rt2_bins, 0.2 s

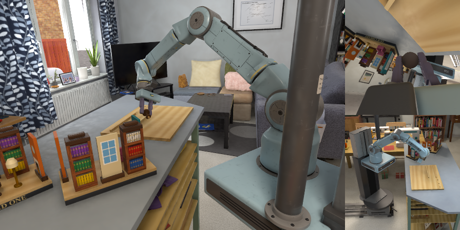R 561 216 109, -47 37 -80, 8 -89 -45, 30. Camera -281 599 393, 80 -50 -32, -54 -84 -4

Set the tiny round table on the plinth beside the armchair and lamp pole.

0 121 138 131 139 118 153 166
